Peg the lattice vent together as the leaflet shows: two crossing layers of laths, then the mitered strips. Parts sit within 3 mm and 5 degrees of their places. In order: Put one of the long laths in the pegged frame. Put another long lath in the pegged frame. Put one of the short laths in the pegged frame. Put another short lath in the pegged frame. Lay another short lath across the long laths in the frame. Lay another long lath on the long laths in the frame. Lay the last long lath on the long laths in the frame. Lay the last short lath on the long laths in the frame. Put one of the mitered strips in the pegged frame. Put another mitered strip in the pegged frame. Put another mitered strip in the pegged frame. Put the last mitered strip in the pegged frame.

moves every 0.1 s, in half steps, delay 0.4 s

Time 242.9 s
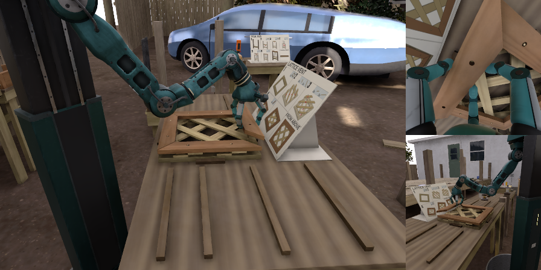C526 R538594471500600500400500494061t500450652i529517648m472516645e467561442

R494516500i498487498m505486496
R497512500501500499500i498487498m505486496
R500512500i498487498m505486496
R500510500i498487498m505486496
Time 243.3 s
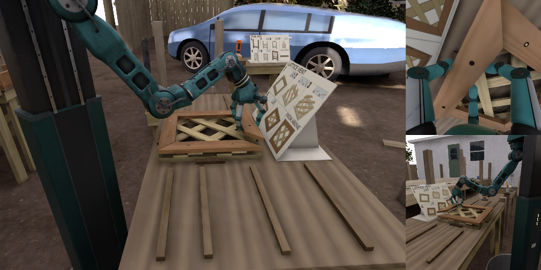C526 R538595471501600500400501494061t500450652i529517648m472516645e465562441

R500510500i498487498m505486496
R499508499i498487498m505486496
R499506499i498487498m505486496
R500504500i498487498m505486496
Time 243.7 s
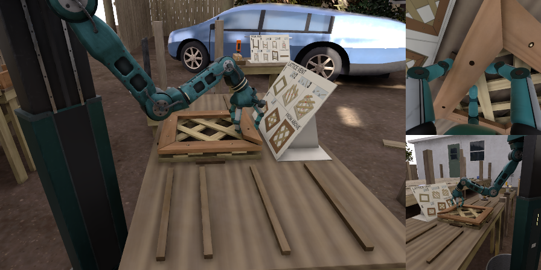C526 R537599471502600501400502494061t500450652i529517648m472516645e463563441

Ri498487498m505486496
Ri498487498m505486496
Ri498487498m505486496
Ri498487498m505486496
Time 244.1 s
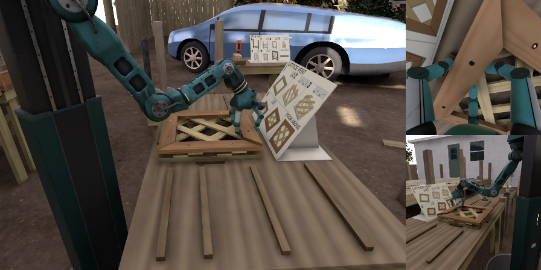C526 R537600471502600501400502494061t500450652i529517648m472516645e463564440

R500500500t500521495i500489498m503488497
R500506500t500519496i501491499m502490498
R500510500t500511499i500496500m502495499
R499510499t500501500i500499500m500499500
R499506499t500499500i500500501m500500501
R500504500t500499500i501500503m499501503
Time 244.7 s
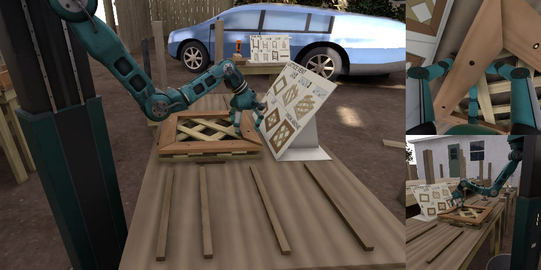C526 R537601471502600501400502495061t500450652i529517648m472516645e463564440

Rt500499500i502501503m498501504
R500502500t500498500i502501503m498501505
Rt500496500i510506502m490506505
Ri514508501m485509504
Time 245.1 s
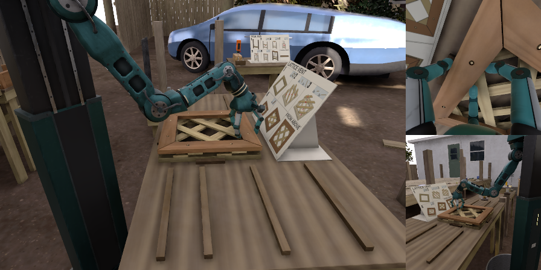C526 R537603471502600501400502495063t500447652i529517649m471517646e462564440

Rt500499500i512507500m481511503
R500502500t500503500i506504500m481511502
R499494501t500504500m483510500
R494480500t500499500i505503500m482510498
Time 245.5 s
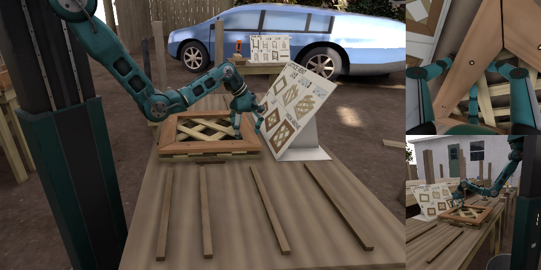C526 R537603471502600501400503495069t500445652i533519652m469518651e462564440

R489458497t500496500i506504500m492505498
R479444490m501499500
R465438484m506497500
R454440478
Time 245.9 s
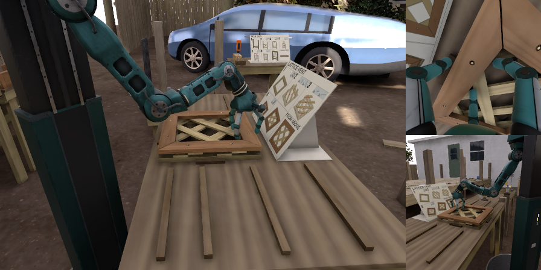C526 R537602471502600502400502495092t500446652i544526653m451528654e463564440

R451444478m503498500
R456454481
R471468487
R482480493
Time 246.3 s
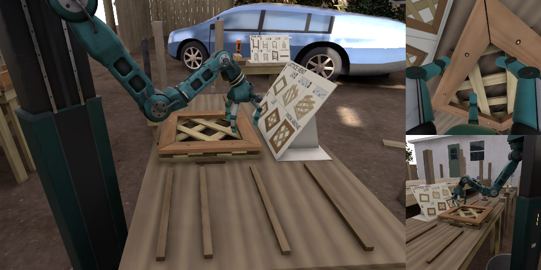C526 R533592469503600501400503495102t500442652i550529653m446531652e462564440

hold
hold
hold
hold
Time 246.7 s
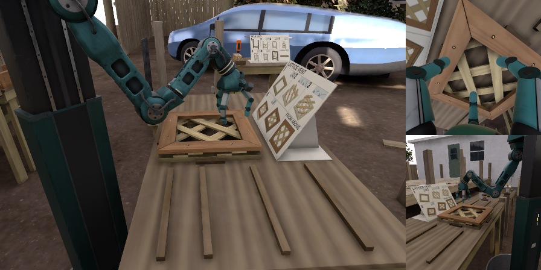C526 R524582465503600501400503495100t500442652i550529653m449529652e460566439

hold
hold
hold
hold
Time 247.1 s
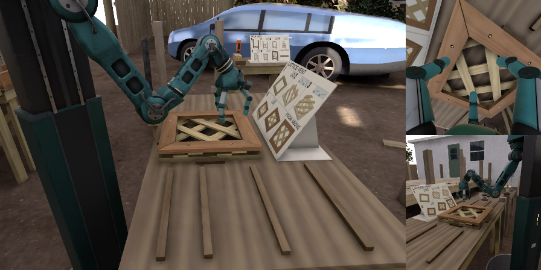C526 R523581465502600501400502495100t500442652i550529653m449529652e460566439

hold
hold
hold
hold
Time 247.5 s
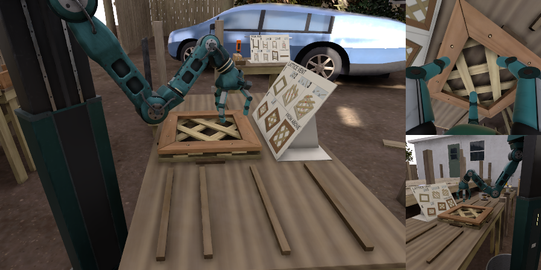C526 R523581465502600501400502495100t500442652i550529653m449529652e460566439

hold
hold
hold
hold
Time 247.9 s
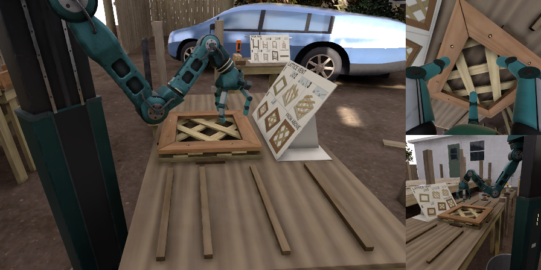C526 R523581465502600501400502495100t500442652i550529653m449529652e460566439

done
